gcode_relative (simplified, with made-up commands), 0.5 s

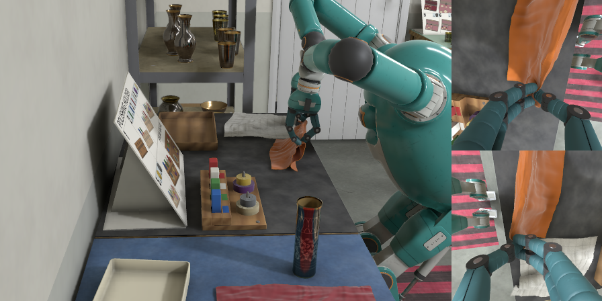R 361 -45 88, 13 1 -99, 99 8 13, 0, tips 0 -13 141, 12 -13 140, -12 -14 139. L 384 153 88, 15 2 -99, -98 -9 -15, 0, tips 0 19 143, 12 8 143, -12 8 143. Base. Camera 525 1621 661, 4 -92 -38, -100 -4 1

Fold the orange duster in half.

T1 G91 G1 X0.0 Y0.0 Z0.0 A0.0 B0.0 C0.0 S15.2
T1 M100 (thumb) 0.0 -23.9 14.4
T1 M100 (index) 0.0 35.9 12.8
T1 M100 (middle) 0.0 36.5 12.2
